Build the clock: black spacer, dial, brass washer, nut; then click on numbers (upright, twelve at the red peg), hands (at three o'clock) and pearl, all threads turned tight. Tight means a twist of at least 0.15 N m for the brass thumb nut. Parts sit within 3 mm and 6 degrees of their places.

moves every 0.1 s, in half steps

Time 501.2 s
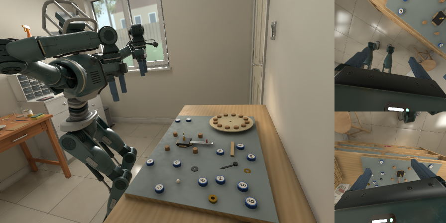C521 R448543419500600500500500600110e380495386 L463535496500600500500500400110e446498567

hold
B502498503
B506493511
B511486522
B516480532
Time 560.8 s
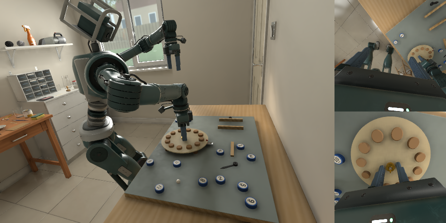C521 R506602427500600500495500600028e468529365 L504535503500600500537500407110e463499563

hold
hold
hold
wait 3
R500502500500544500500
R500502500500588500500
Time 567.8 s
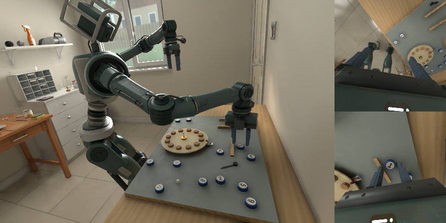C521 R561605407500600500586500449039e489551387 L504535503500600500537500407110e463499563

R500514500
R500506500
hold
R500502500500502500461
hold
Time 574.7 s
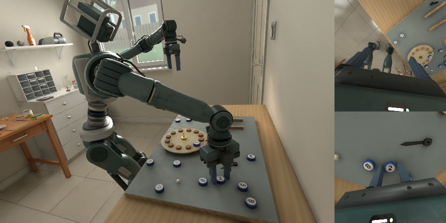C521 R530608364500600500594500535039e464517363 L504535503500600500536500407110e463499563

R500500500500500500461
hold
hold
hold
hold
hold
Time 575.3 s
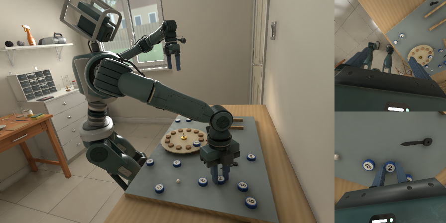C521 R530608364500600500594500535028e464517363 L504535503500600500537500407110e463499563

R499480501
R497458506500506500500
R489448523500532500500
R480454542500558500500
R473472558500578500500
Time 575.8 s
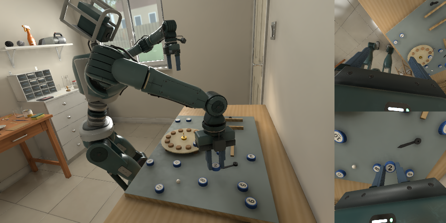C521 R527598371500600499600500506028e461509363 L504535503500600500537500407110e463499563

R468490568500590500500
R466500570500596500500e490480501
R466502570501596499500e494484503
R466500570501596499500
R466500570500596500500
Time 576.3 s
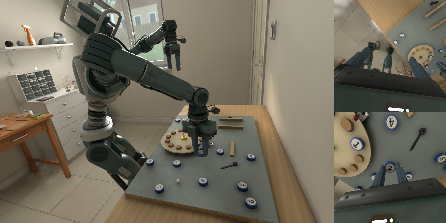C521 R517598390500600499568500427028e459502365 L504535503500600500537500407110e463499563

R466500570500598500500
R467500569500596500500
R468500565501588499500
R471502556501578499500
R481504538500554500500
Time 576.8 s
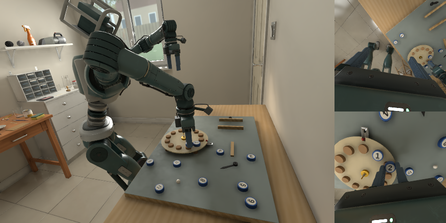C521 R509598406500600500497500400028e461502365 L504535503500600500537500407110e463499563

R490506521501530501500
R497504508501512501500
R499502501
R500500500
R500500500
hold
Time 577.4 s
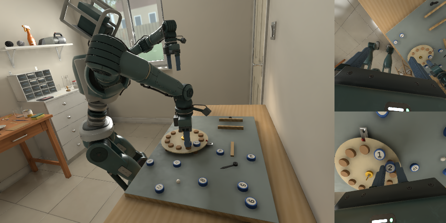C521 R508598408500600500488500401028e462503365 L504535503500600500537500407110e463499563

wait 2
R500506500499500499500
R500510500
R500516500
R501518499
R500518500
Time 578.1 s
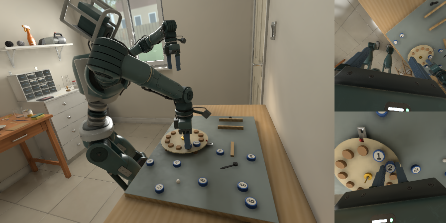C521 R508601408500600499488499401028e463506365 L504535503500600500537500407110e463499563

R500516500
R500518500
R500524500
hold
hold
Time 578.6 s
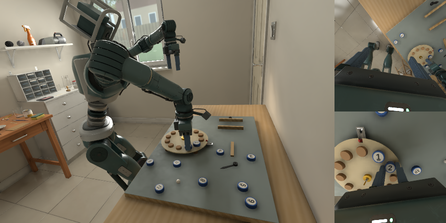C521 R508603408501600499488499401028e463507365 L503535503500600500536500407110e463499563

hold
hold
R500512500
R500502500501500501510
R499500501
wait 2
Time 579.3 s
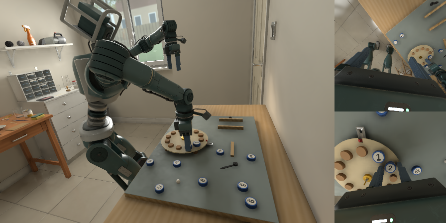C521 R508603408500600499488499401038e463507365 L504535503500600500537500407110e463499563

R500496500
R501480499
R504466499500504500500
R523474492500516500500
R547490482500532500500
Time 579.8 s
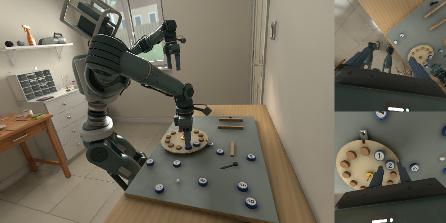C521 R510598407500600499483499401038e462504365 L504535503500600500537500407110e463499563

R579500472500552500500
R605502464499568499500
R615502460500578497500
R616502458500580497500
R616506458500580500500e556650551
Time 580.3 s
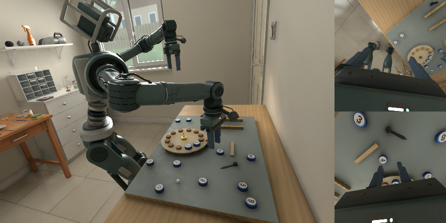C521 R537597398501600500429501429038e469533366 L504535503500600500537500407110e463499563

R615512460500578500500
R609516465499572499500
R595520468496564499500
R567516479496544499500
R537508489497522497500
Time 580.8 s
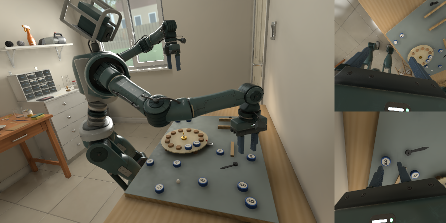C521 R562602389499600501402499482038e487551385 L504535503500600500537500407110e463499563

R516502493497508497500
hold
hold
R501500499
hold
hold
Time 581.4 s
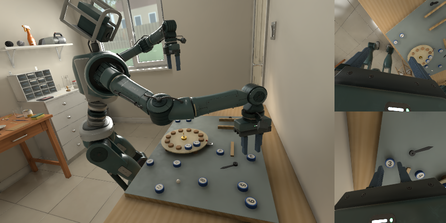C521 R564602388500600500401500486038e489551386 L504535503500600500537500407110e463499563

hold
R501514499500502500500
R503526497
R500530497
R500522497
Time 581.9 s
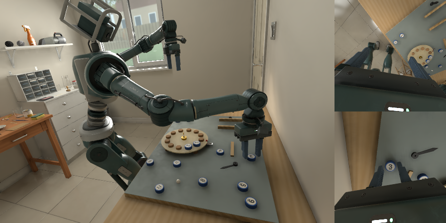C521 R564607387500600500401500487038e489552387 L504535503500600500536500407110e463499563

R500514500
hold
R501502501
R500502500500500500462
hold
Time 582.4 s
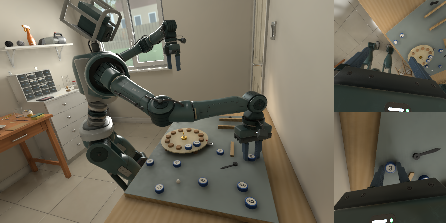C521 R564608388500600500401500487030e489552388 L504535503500600500537500407110e463499563

R500500500
hold
hold
hold
R499478501
R491456503500496500500
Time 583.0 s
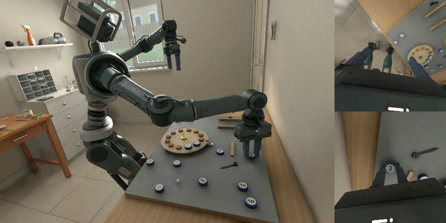C521 R564605388500600500401500486028e489552387 L504536503500600500537500407110e463499563

R463446511501478501500
R431450521501460501500
R404470528501446501500
R389490533501438501500
R387500536501436501500
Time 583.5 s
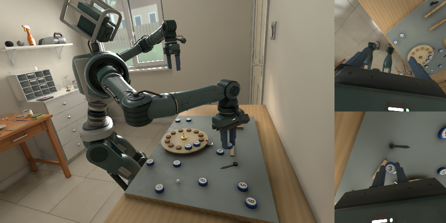C521 R542597395501600499416500446028e474542370 L504535503500600500536500407110e463499563

R388498537501436501500
R387498539501434501500e463326480
R385500540503434503500e472346503
R384500536503436503500
R387502536501436501500
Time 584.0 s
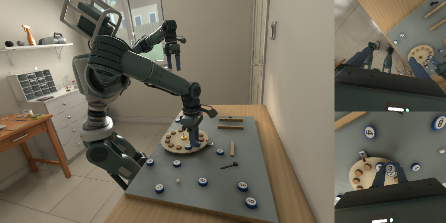C521 R512597405500600499461500408028e463504365 L504535503500600500537500407110e463499563

R404504530501446501500
R426506525501458501500
R457508514501474501500
R483508506
R496506501500498500500
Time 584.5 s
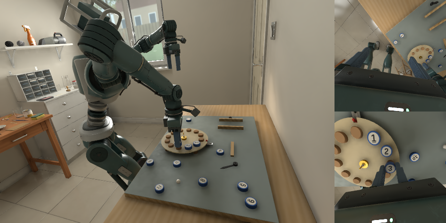C521 R498599409500600500488500401028e459495367 L504535503500600500536500407110e463499563

hold
hold
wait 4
R501504499
R501510499
R501516499500498500500
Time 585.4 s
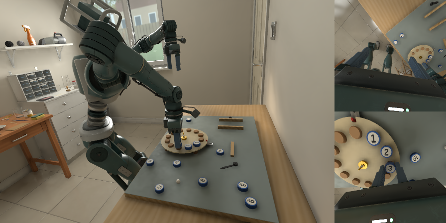C521 R499600409500600500488500401028e460496367 L504535503500600500537500407110e463499563

R501520499
R500520500
R500516500
R500516500
R500522500
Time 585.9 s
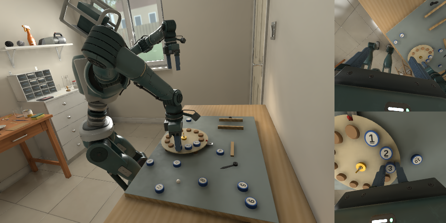C521 R499603409501600500489500401028e461499366 L504535503500600500536500407110e463499563

hold
hold
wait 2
R500510500
R500502500501500501510
R500500500
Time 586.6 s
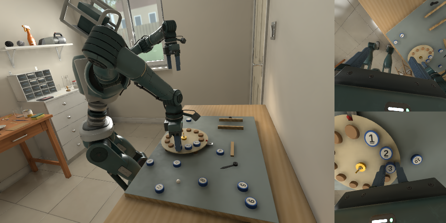C521 R499603409500600500489500401031e461499367 L504536503500600500537500407110e463499563

hold
R499498501
R500494500
R500478500
R503464500
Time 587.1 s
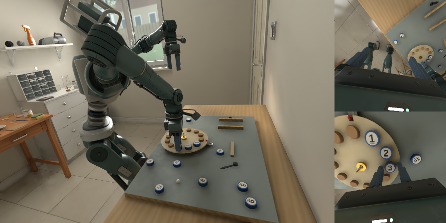C521 R499601409500600500488500401038e460497367 L504535503500600500537500407110e463499563

R517472497
R535490493
R558500488500498500500
R575502485500494500500
R582502484499494501500
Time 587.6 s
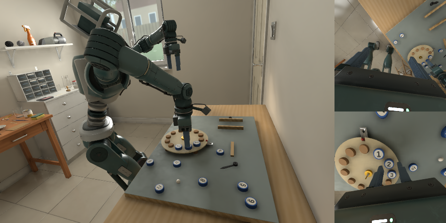C521 R510597407500600500491500400038e462502366 L504535503500600500536500407110e463499563

R585502484499496501500
R586506485499496499500
R584510485500494497500
R578518485
R568524486500496500500
